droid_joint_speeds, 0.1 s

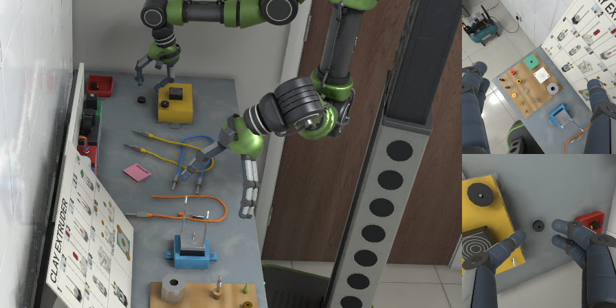R joints -7 23 59 -2 -104 -3, 597 -157 87, 31 5 -95, 93 17 32, 33, tips 0 -26 145, 12 25 146, -12 24 147. L joints 80 -6 136 48 -102 86, 249 584 364, 23 51 -83, 91 -42 0, 126, tips 0 75 145, 12 -74 147, -12 -74 147. Torso joints 844. Base. Camera 91 1661 1281, 10 -79 -60, -97 -21 12

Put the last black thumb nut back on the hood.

[-0.14, -0.05, -0.13, -1.04, 0.65, -1.39, 0.74, 0.000, 0.000, 0.000, 0.000, 0.000, 0.000, 0.000, 0.000, 0.000, 0.00, 0.00, 0.00, 0.00, 0.00, 0.00, 0.00, 0.000, 0.000, 0.000, 0.000, 0.000, 0.000, 0.000, 0.000, 0.000, 0.000, 0.000, 0.000, 0.00]
